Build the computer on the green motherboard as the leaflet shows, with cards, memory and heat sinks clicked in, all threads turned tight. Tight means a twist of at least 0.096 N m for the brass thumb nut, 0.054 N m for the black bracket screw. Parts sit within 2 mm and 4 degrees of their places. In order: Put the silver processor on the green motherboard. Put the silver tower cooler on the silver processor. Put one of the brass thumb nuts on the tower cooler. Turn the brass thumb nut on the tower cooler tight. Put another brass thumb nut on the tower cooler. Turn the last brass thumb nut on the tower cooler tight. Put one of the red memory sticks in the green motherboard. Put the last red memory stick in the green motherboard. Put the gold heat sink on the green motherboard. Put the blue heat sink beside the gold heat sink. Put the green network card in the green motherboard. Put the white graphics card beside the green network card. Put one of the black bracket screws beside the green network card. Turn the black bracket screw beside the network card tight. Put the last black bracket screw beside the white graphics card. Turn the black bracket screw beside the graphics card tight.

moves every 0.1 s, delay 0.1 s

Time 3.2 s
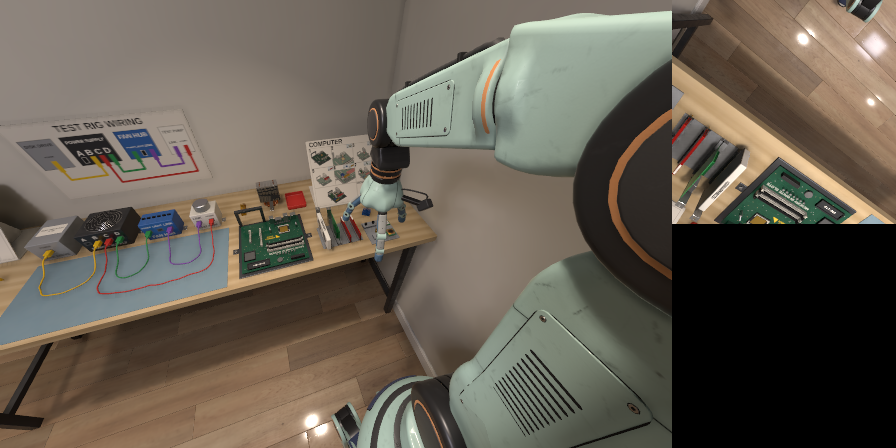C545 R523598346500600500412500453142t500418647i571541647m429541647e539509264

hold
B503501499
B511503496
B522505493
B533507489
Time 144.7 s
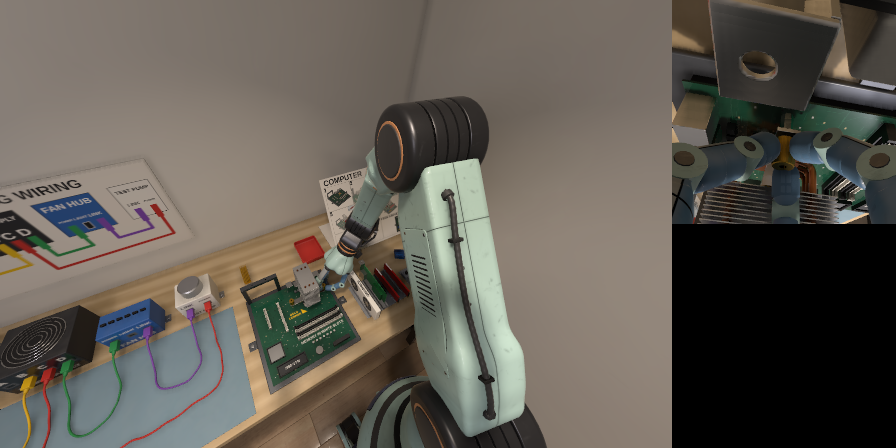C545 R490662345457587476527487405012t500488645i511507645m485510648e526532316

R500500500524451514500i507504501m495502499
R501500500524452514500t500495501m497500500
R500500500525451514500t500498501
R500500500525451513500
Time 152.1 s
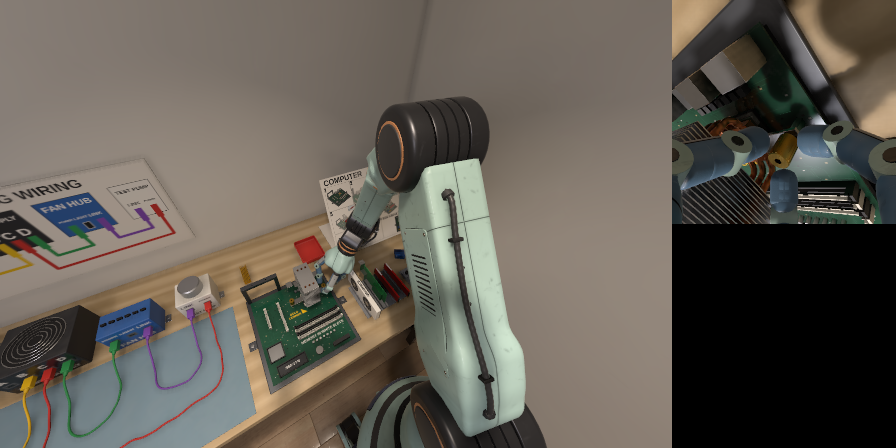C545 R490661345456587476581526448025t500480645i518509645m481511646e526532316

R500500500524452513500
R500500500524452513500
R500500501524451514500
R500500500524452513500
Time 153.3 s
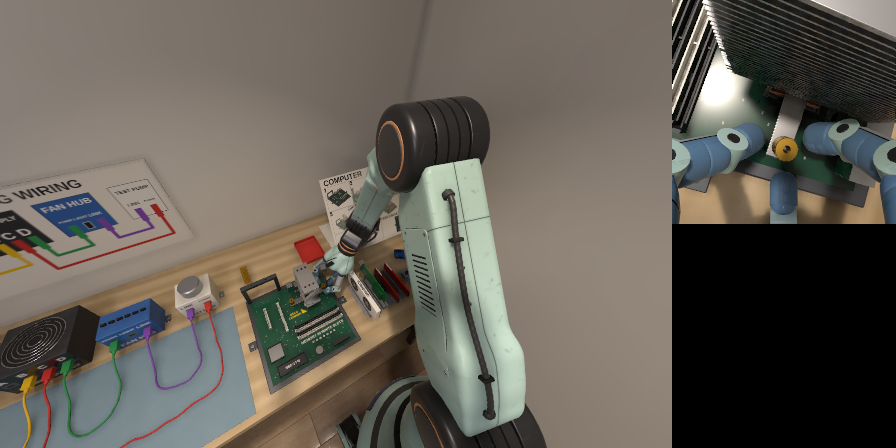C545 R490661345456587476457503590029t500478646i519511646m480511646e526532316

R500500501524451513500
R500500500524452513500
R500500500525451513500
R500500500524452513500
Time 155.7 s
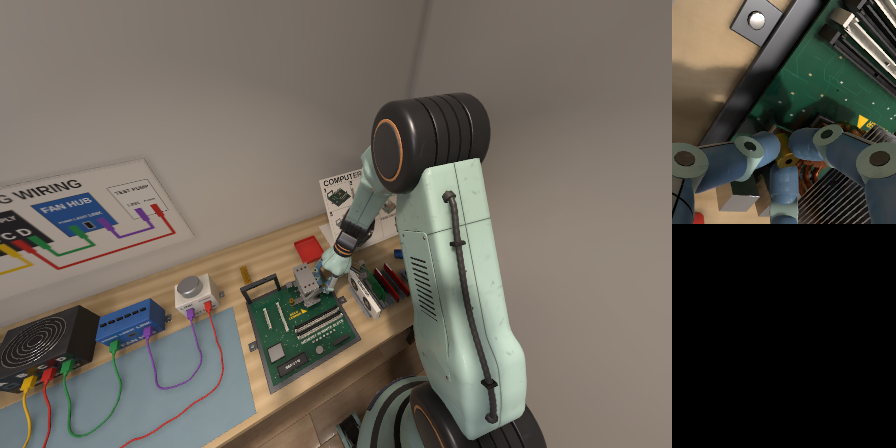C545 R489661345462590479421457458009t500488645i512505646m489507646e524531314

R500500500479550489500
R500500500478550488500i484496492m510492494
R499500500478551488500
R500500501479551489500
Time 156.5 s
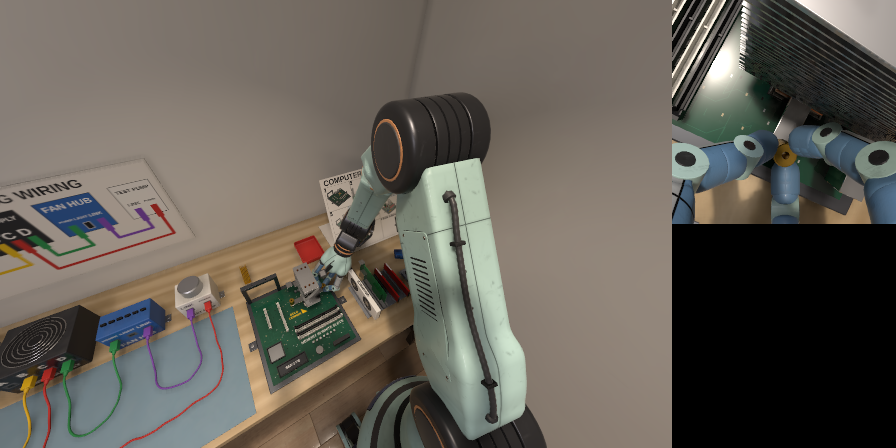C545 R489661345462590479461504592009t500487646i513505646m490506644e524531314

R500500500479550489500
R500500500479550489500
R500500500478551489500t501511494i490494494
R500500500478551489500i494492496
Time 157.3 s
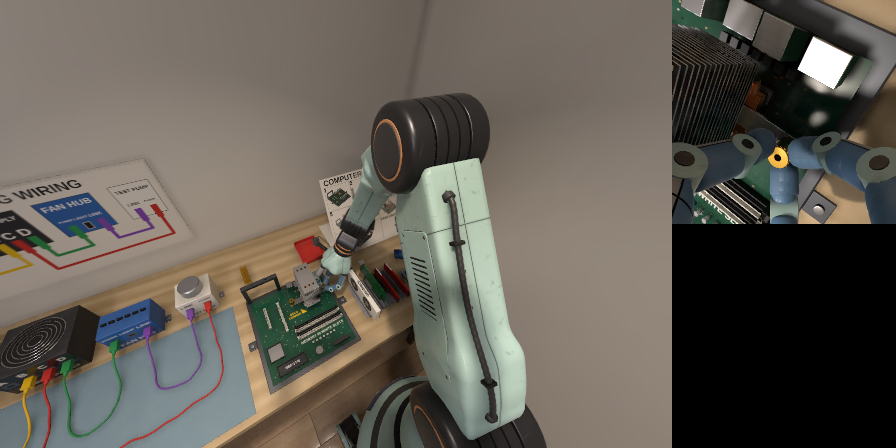C545 R489662345462590479587543524008t500486647i507507644m490506645e524531314

R499500499478551488500i495492496m507491495
R499500499478551489500
R499501500479551489500
R499501500478551488500
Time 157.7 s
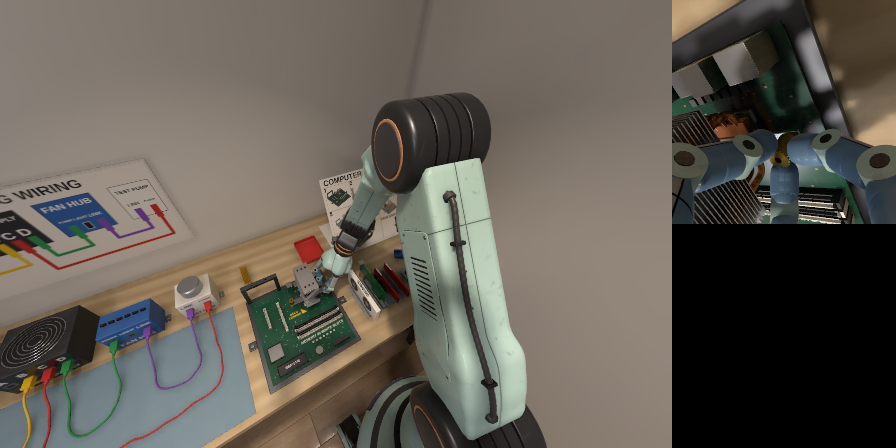C545 R489661345462590479581522446009t500487646i509506644m489507646e524531314

R499500500479550489500m509489493
R499500501480547489500
R499501501487529493500
R499501501495511498500
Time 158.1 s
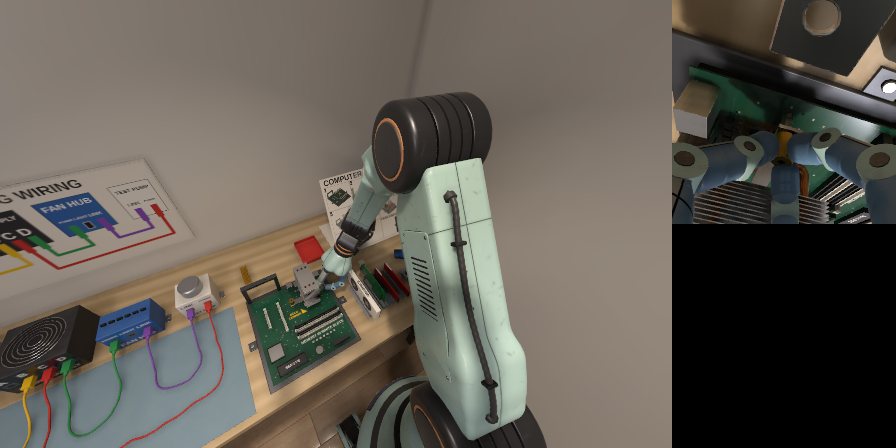C545 R489661345462590479522487403008t500488645i510506644m488508646e524531314

hold
Rt500509495i492494496m510488492
Rt500507497i494496497m508492495
R501501501498499503500t500502499i498498499m503497498
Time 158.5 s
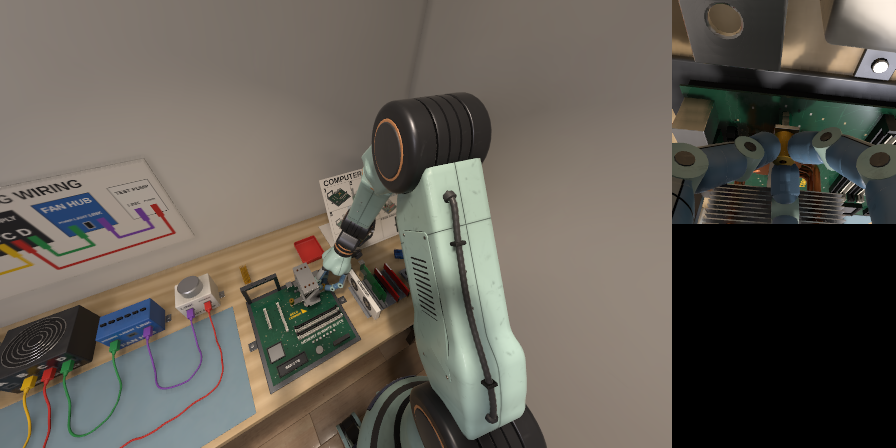C545 R489661345461590479512483402009t500489645i510506645m488508646e524531314

R502501502498496507500t500499500i501500500m499500500
R501501502507479510500t500497500i503501500m497501500
R500501501519461513500t500495500i505502500m496502500
R500500500524453514500t500492501i508504501m494503499
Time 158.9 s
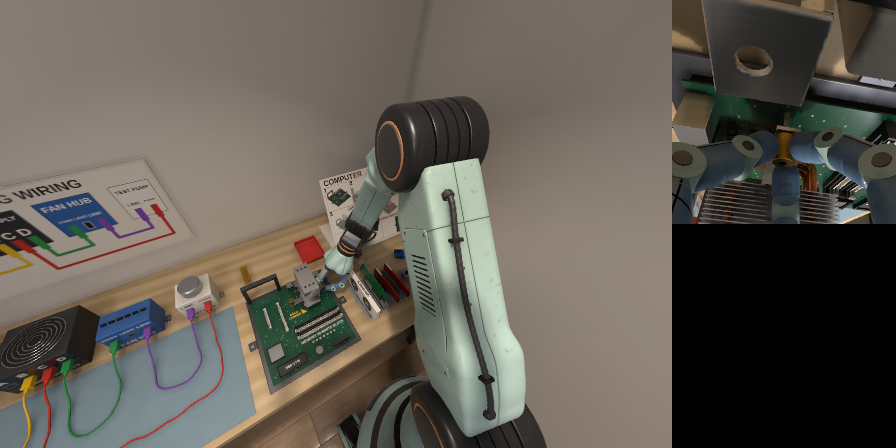C545 R489661345456587476535492407014t500486645i512507645m485509647e526532316

R501500500524452513500t500493501i506503501
R501500500524452513500i504502501m497501500
R500500500524451513500t500498501i502501501
R500500500525451514500
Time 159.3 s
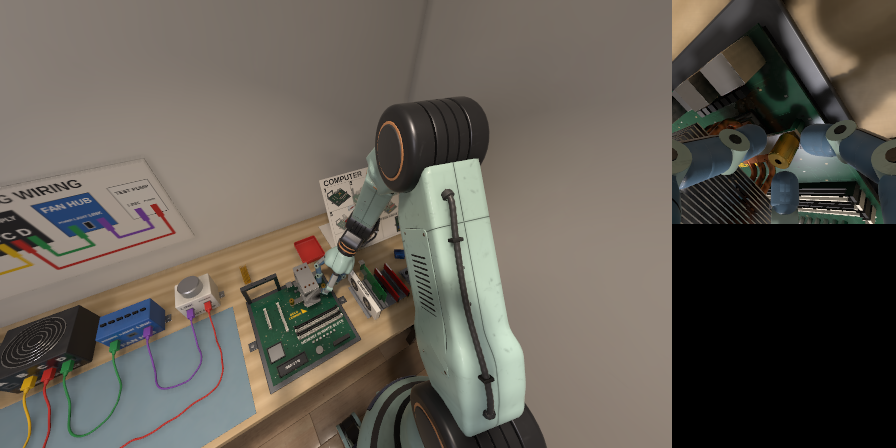C545 R490661345456587476581526447027t500479646i518510646m481512646e526532316

R500500500524452514500t500499500
R500500500524451513500
R500500500525451513500
R500500500525451514500
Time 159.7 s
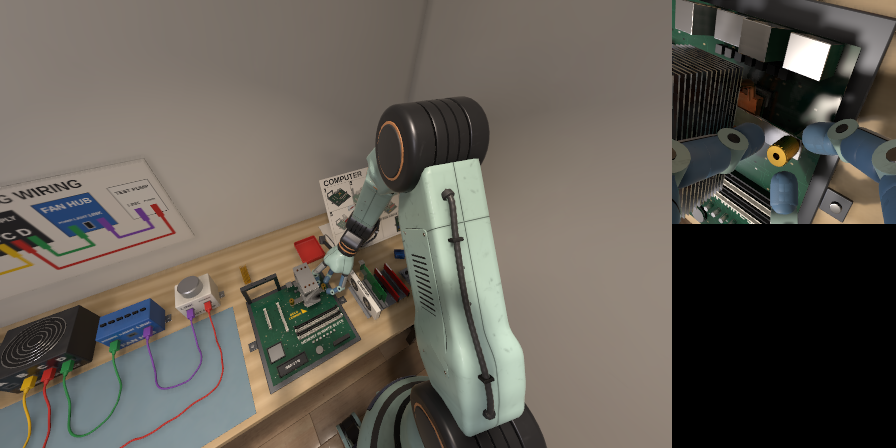C545 R490661345456587476583549525029t500478646i519511647m480512647e526532316

R501500500524451514500
R501500501524451513500
R500500501524452513500
R500500500524451513500
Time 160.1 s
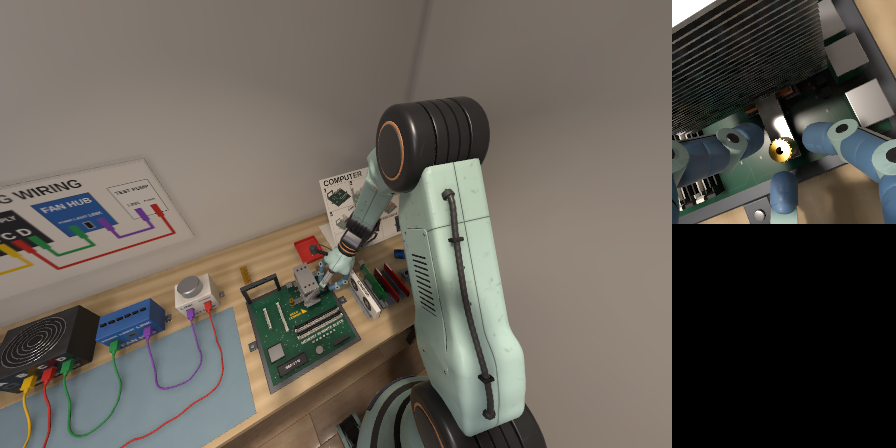C545 R490661345456587476522536591029t500477646i519511647m480512647e526532316

R500500500525451513500
R500500500524452513500
R500500500524451514500
R500500500524452513500
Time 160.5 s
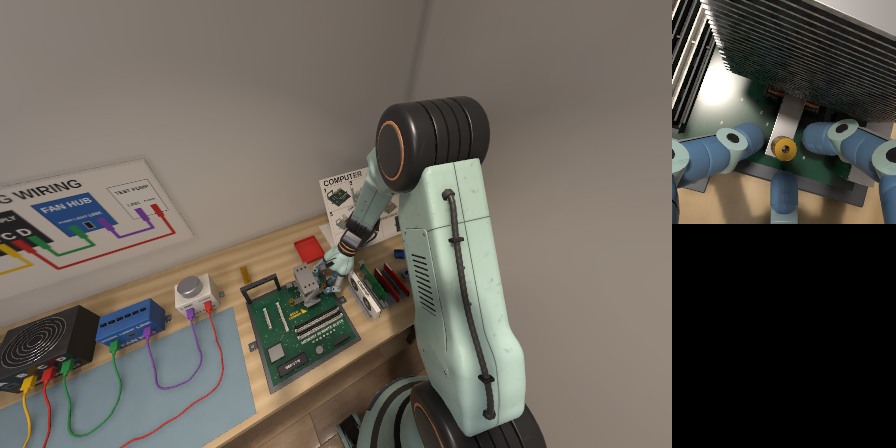C545 R490661345456587477457503590029t500477646i519511647m480512647e526532316

R500500500525451513500
R500499500524451513500
R500500500524451513500
R500500500525451514500
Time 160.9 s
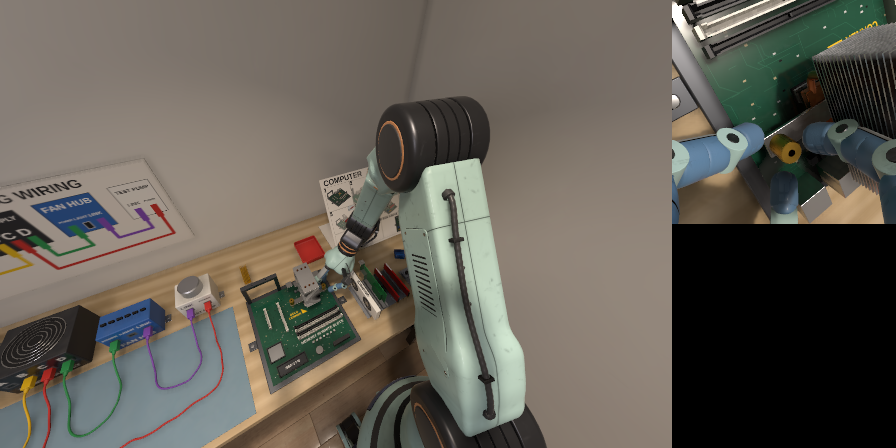C545 R490661345456587476413465535029t500477646i519511647m480512647e526532316

R500500500524452513500
R500500500524451513500
R500500500523454512500
R500500500514472508500
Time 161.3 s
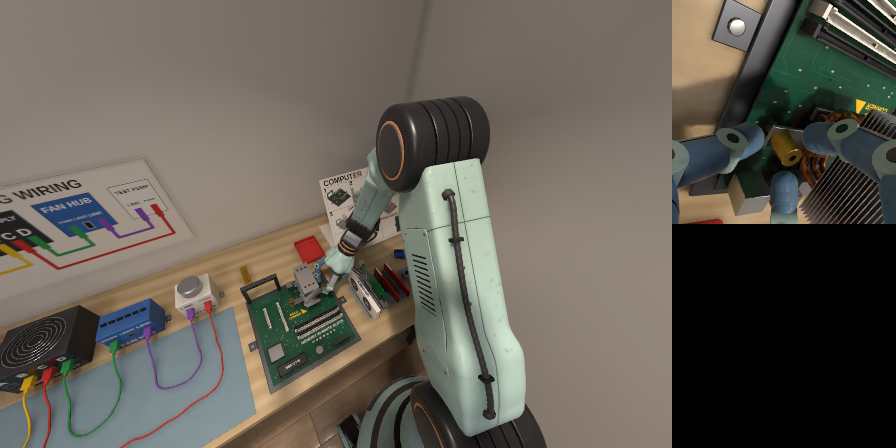C545 R490661345456587476431451447029t500477646i519511647m480512647e526532316

R500500500505490503500
hold
hold
R499500498502500496500t500505500i495497500m505497500
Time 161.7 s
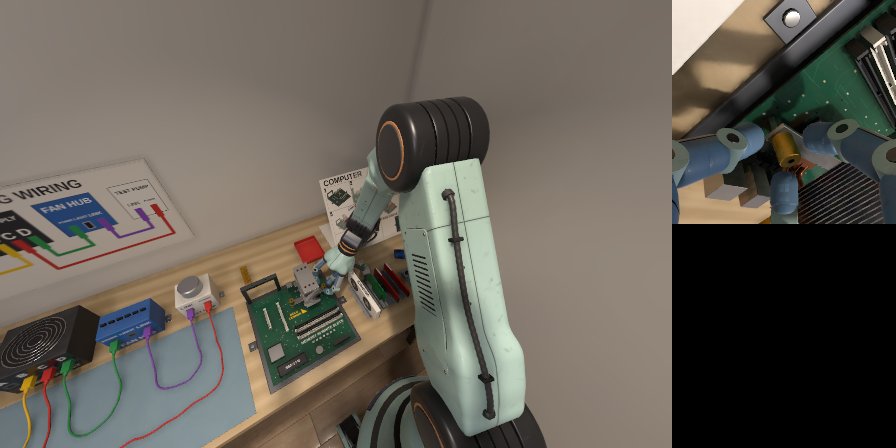C545 R490661345456587476444453432029t500477646i519511647m480512647e526532316

R497500497503500494500t500511500i490495500m510494500
R497500498503500495500t500503500i498499499m502499499
Rt500505498i492496496m508495496
Rt500501500i498499499m502498499
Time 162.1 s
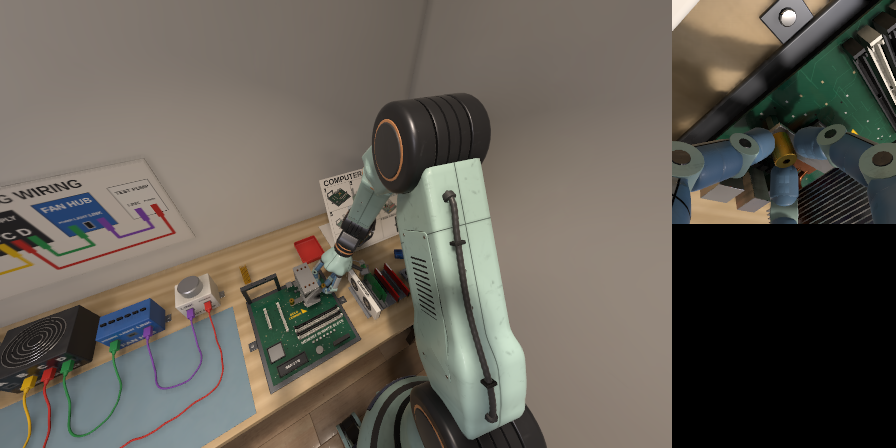C545 R489661345461590479441459431015t500485646i513507647m486508647e525531314

R500500500498504499500t500507498i491495497m509495497
R500500500491521495500t500511496i486492493m515492493
R500500500483540491500t500512494i483490490m518490490
R500500500479549489500m516490490
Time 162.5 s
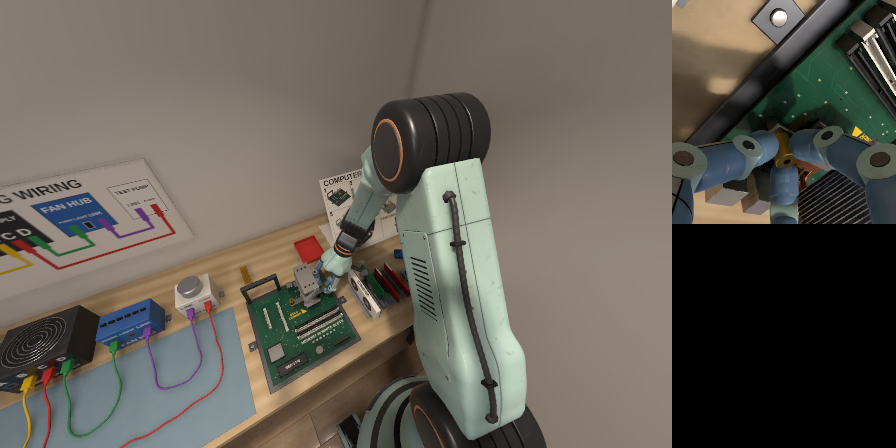C545 R489661345462590479431457441010t500488646i511506646m488507646e524531314

R500500500479551489500i482492489
R500500500479550489500m513490491
R500500500478551488500i480493488
R500500500478551488500
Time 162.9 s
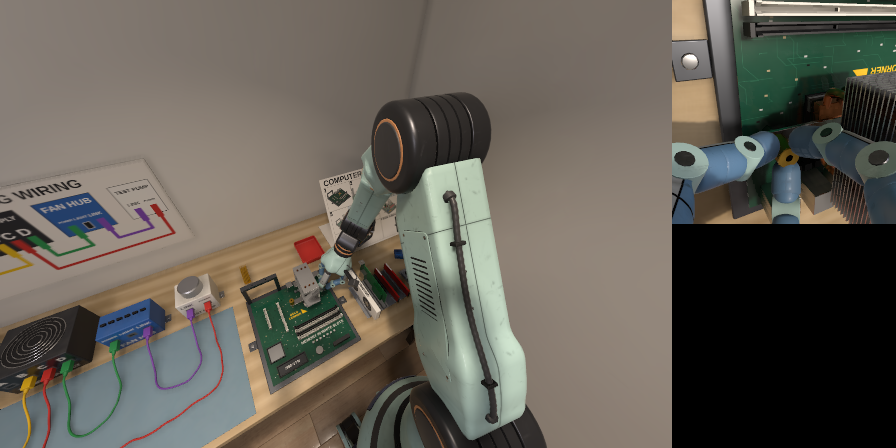C545 R489662345461590480408464517009t500488645i513505646m491507645e524531314

R500499499478550489500i479494488m510491493
R500499499478550489500
R500500500478551488500
R500500500479550489500i478493487m509490494
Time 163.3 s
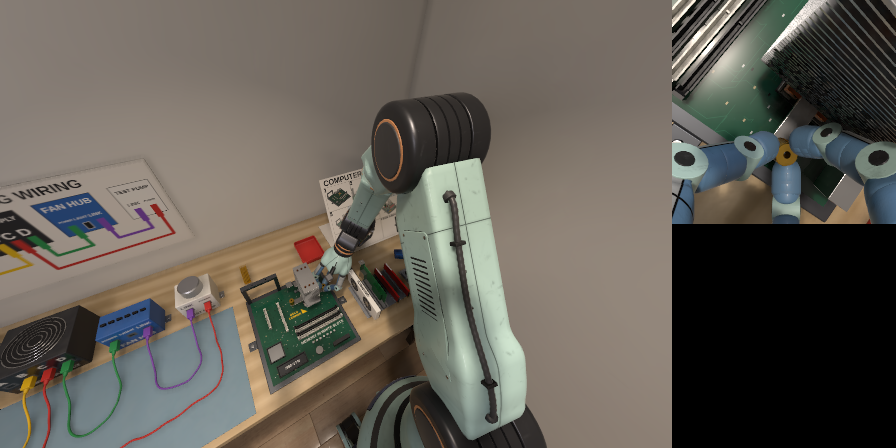C545 R489661345462590479445496583008t500488645i513505646m492507644e524531314

R500500499479551489500
R499501499478551488500
R499501499478550489500t501513493i481492488m509491495
R500501499478550489500t501514492i484492490
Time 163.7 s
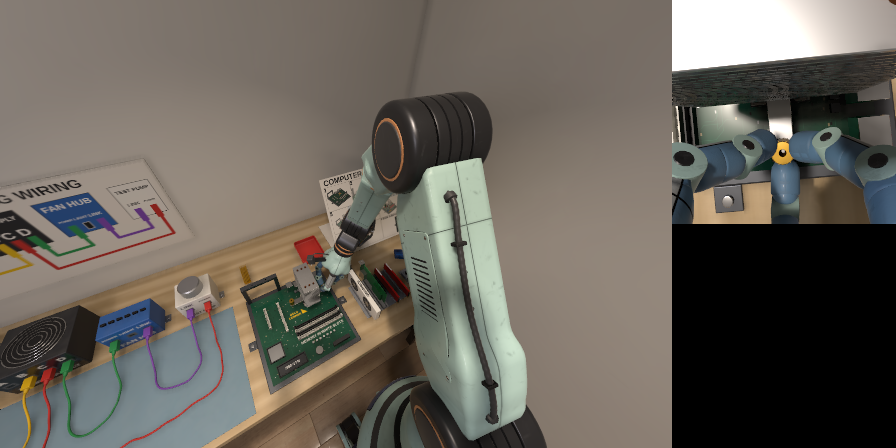C545 R489661345462590480527532591008t500486647i508507645m490506644e524531314

R500500499478551489500i487491491
R500500499479550489500
R500501499478551488500
R500501500478550488500m509489494
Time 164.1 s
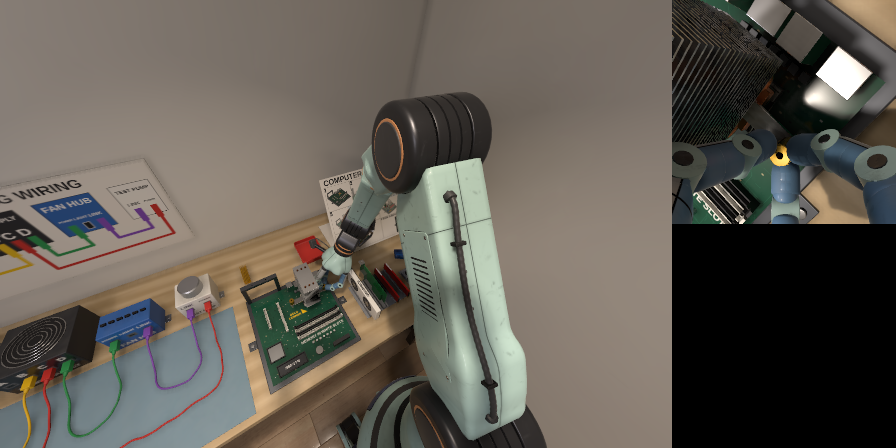C545 R489661345462590480579544543008t500486646i509505644m491507645e524531314

R499501500478551488500
R499502499479551488500t501514492i486494492m508486493
R499501498479550488500t501513493m508484492
R499501498478551489500t501514493i484498493m507482492
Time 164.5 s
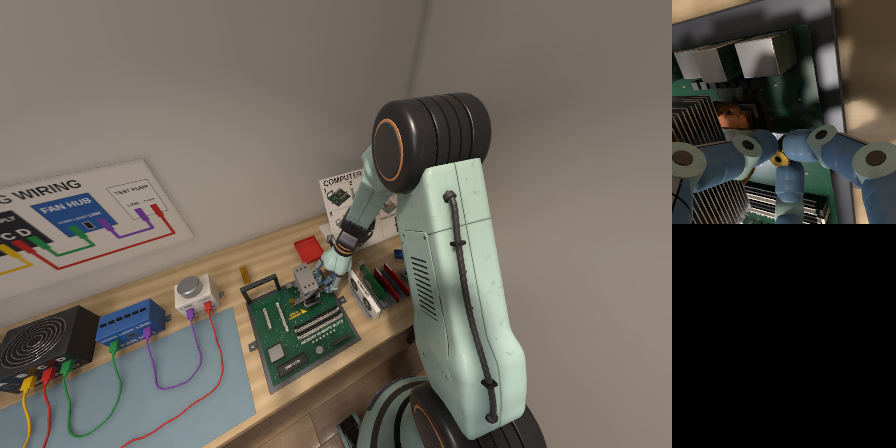C545 R489661345462590479588529463008t500487646i510502644m492510646e524531314

R499501498479551489500
R498500498478551488500t501512494i485502493m506480491
R497500499480546489500t501512494i485504494m505478491
R496500499487529494500t501511493i485506494
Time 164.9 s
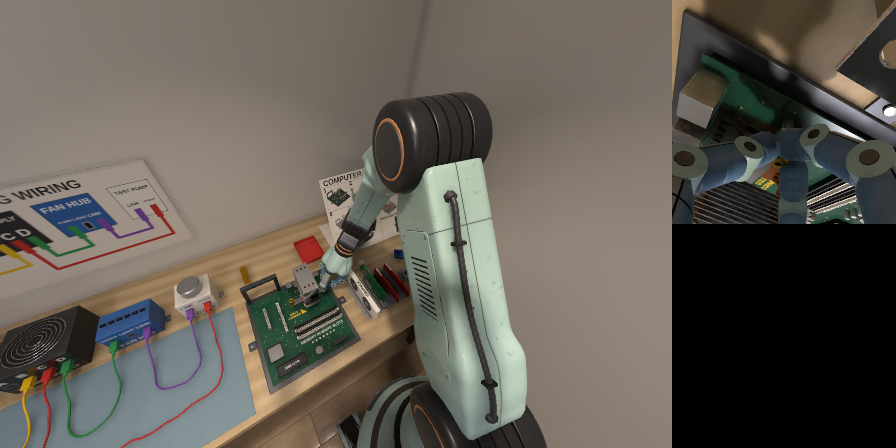C545 R490662345462590479530491405005t500489645i508497643m495511645e524531314

R496499499495511498500t500509495i488500494m509486491
hold
Rt500506497i490503497m503488495
R497500500t500507497i491501497m500493499
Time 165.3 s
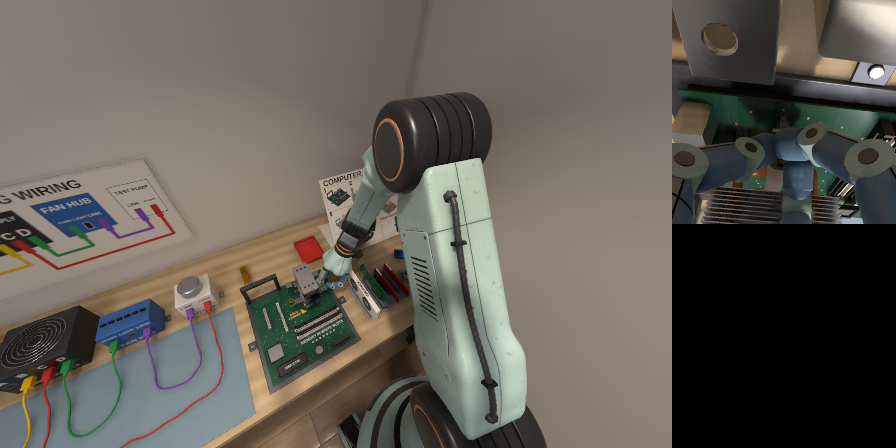C545 R490662345462590479513483402003t500489644i509496642m502509640e524531314

R498500500498500504500t500503499i495504499m496495501
R499500501498496507500t500495501i504509502m487500504
R499500501507479510500t500489502i510513504m480504506
R498500500519460513500t500489502i511512504m478505507
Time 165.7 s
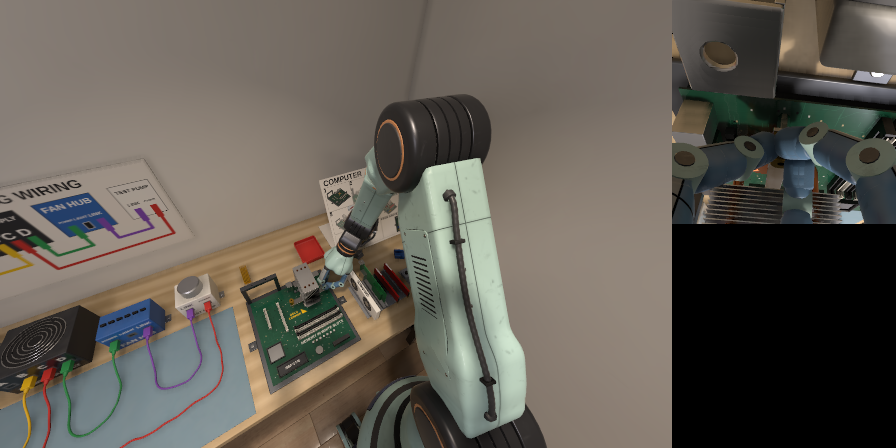C545 R490661345458588477515482403005t500488645i510498643m502509640e525532316

R498500501524452514500t500493501i507508502m479503506
R499500501525450514500t500498500m489500502
R501500501525450513500m498498500
R501500500525451513500
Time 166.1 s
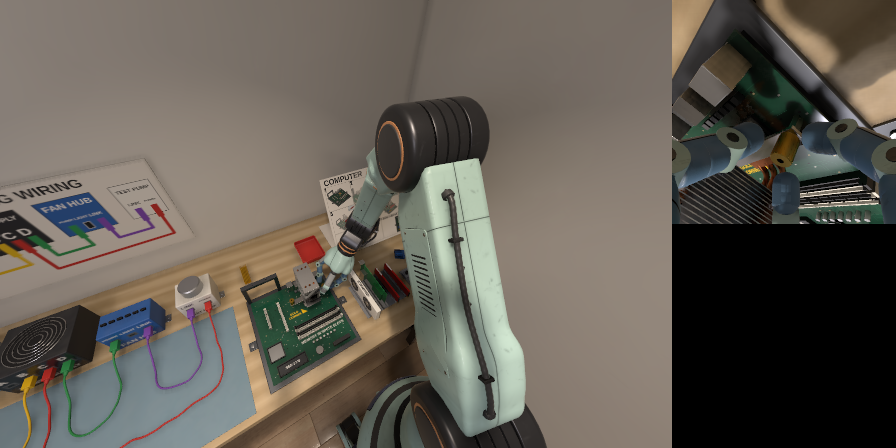C545 R490661345456587476572518433030t500477647i519511646m478513647e526532316

R500499500525451513500m503499499
R500499500525450513500
R500500500524450513500
R500500500524450513500
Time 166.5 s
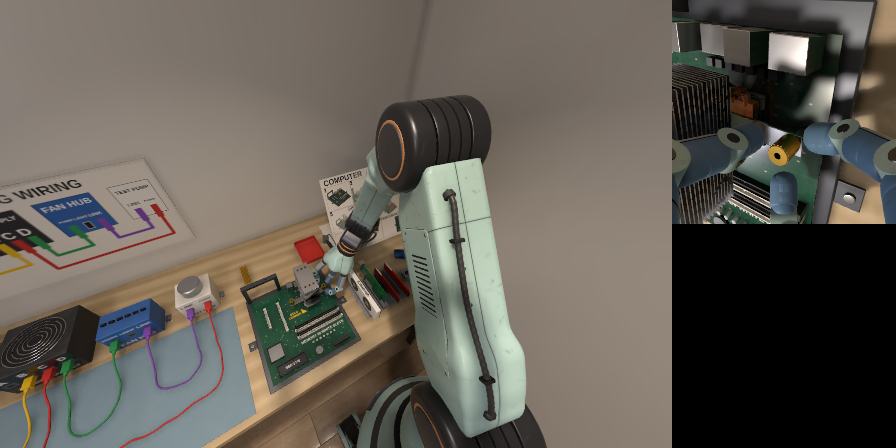C545 R490661345457587477588546509029t500477647i519511646m480512647e526532316

R500500500524450513500
R500500500524451513500
R500500500524450513500
R500500500524450513500
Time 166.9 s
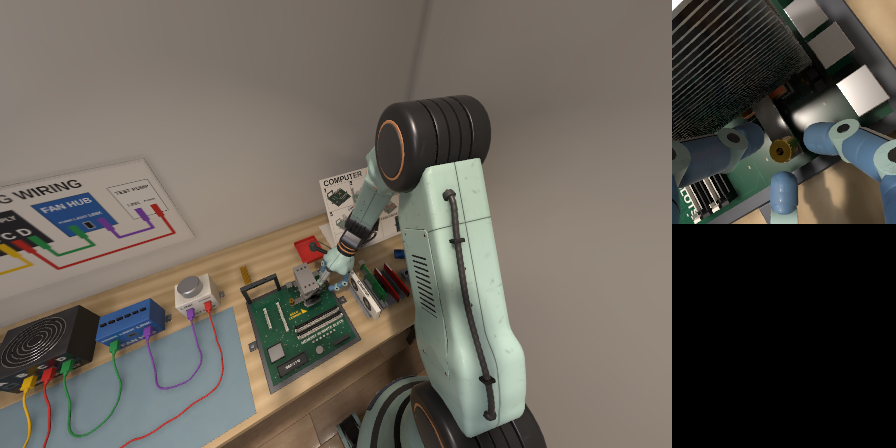C545 R490661345457587477545543579029t500477647i519511646m480512646e526532316

R500500500524449513500
R500500500522454512500
R500500500515470508500
R500500500505489503500
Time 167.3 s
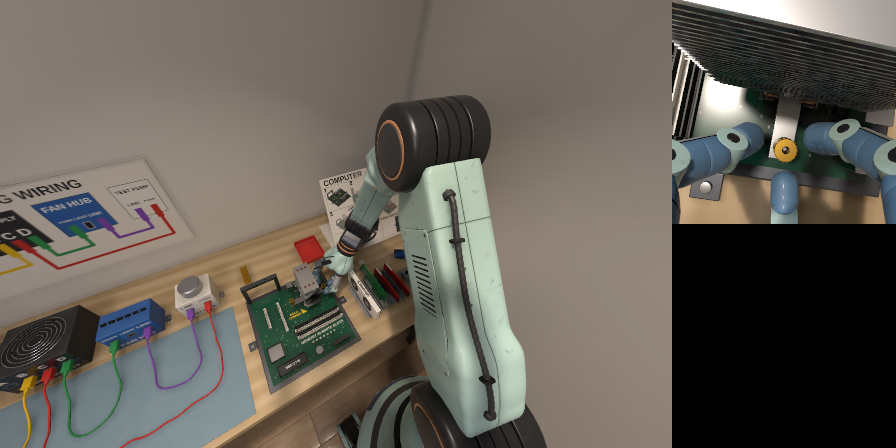C545 R490661345457588477467508594029t500477647i519511646m480512646e526532315

hold
R500500501500500500500
hold
R500499500501500499500t500505500i496498500m504498500
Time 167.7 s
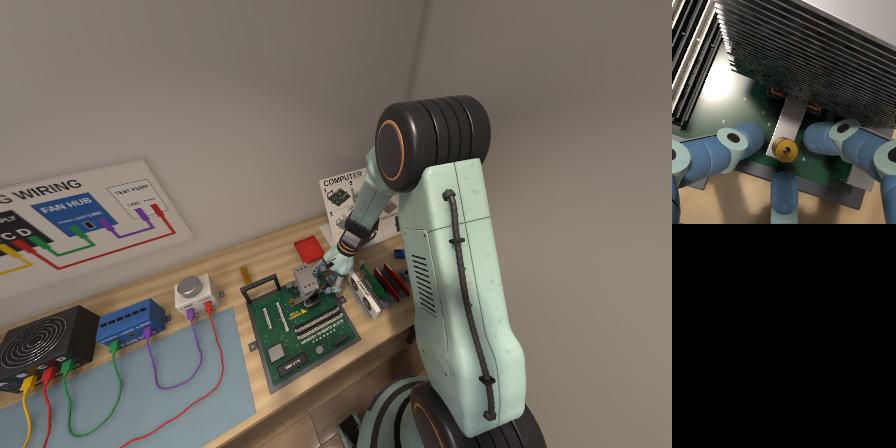C545 R490661345457588477462506592029t500477647i519511646m480512646e526532316

R498499499504500492500
R496500498507500486500t500505500i496498500m504498500
R496500499506500490500t500505500i496498500m504497500
Rt500505500i496498500m504497500
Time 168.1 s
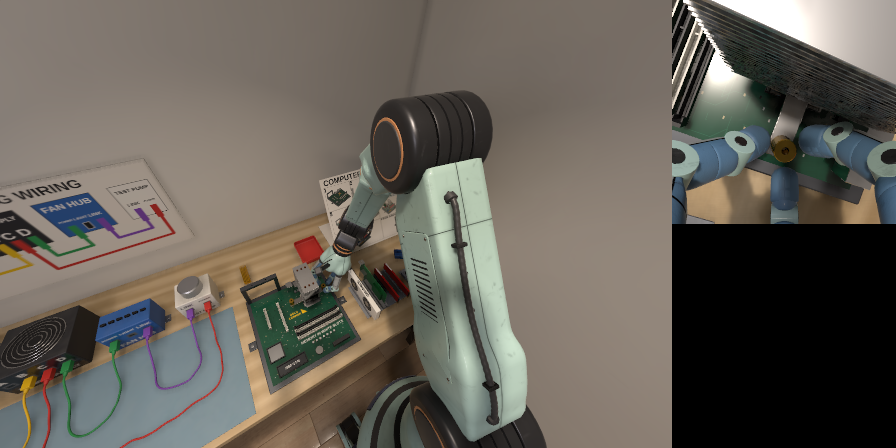C545 R489661345467593482463505593021t500482647i516509646m484510646e523530312

Rt500505500i496497500m504497500
Rt500501500i496497500m504498500
Rt500502499i498498500m502499500
R500500500499501500500t500512493i487493492m512493492
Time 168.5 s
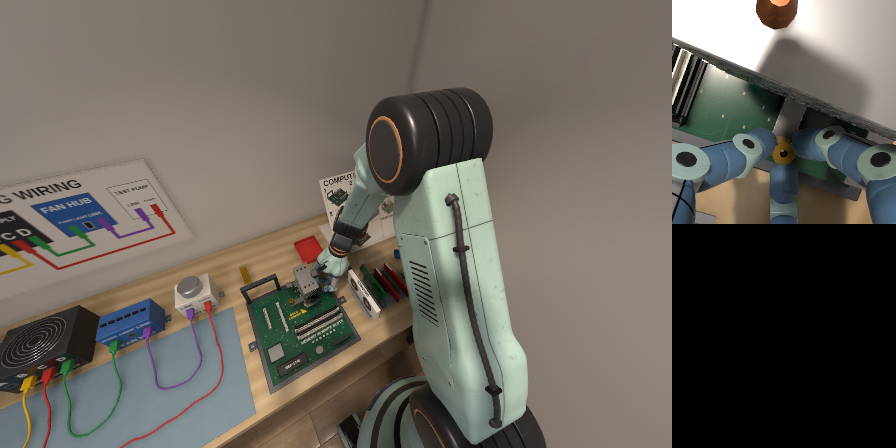C545 R489661345470594484463504593012t500485648i512507647m488507647e522529311

R500500500498506499500t500523487i476486482m524486482
R500500501497511498500t500529481i469482472m531482473
R500499501496513498500i470482473m529482475
R500499501496514498500t500527482m527482475
